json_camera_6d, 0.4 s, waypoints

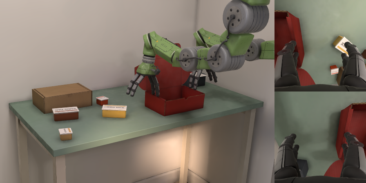R 354 -46 1978, 9 92 37, -83 28 -49, 126, tips 18 -74 147, 18 74 147, -18 74 147, -18 -74 147. L 29 7 1772, -15 96 22, -83 -1 -56, 126, tips 19 74 146, 18 -74 147, -18 -74 147, -18 74 147. Base. Camera 634, 3 -95 -30
{"right": {"position": [0.354, -0.046, 1.978], "rotation": [0.556, 0.260, -0.790, -0.826, 0.279, -0.489], "gripper": 0.126, "thumb": [0.018, -0.074, 0.147], "index": [0.018, 0.074, 0.147], "middle": [-0.018, 0.074, 0.147], "ring": [-0.018, -0.074, 0.147]}, "left": {"position": [0.029, 0.007, 1.772], "rotation": [0.543, 0.265, -0.797, -0.825, -0.006, -0.565], "gripper": 0.126, "thumb": [0.019, 0.074, 0.146], "index": [0.018, -0.074, 0.147], "middle": [-0.018, -0.074, 0.147], "ring": [-0.018, 0.074, 0.147]}, "base": [0.000, 0.000, 0.000]}

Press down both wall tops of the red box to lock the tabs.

{"right": {"position": [0.354, -0.028, 1.982], "rotation": [0.555, 0.260, -0.790, -0.827, 0.281, -0.488], "gripper": 0.126, "thumb": [0.018, -0.074, 0.147], "index": [0.018, 0.074, 0.147], "middle": [-0.018, 0.074, 0.147], "ring": [-0.018, -0.074, 0.147]}, "left": {"position": [0.029, 0.026, 1.777], "rotation": [0.544, 0.263, -0.796, -0.824, -0.008, -0.566], "gripper": 0.126, "thumb": [0.019, 0.074, 0.146], "index": [0.018, -0.074, 0.147], "middle": [-0.018, -0.074, 0.147], "ring": [-0.018, 0.074, 0.147]}, "base": [0.000, 0.000, 0.000]}
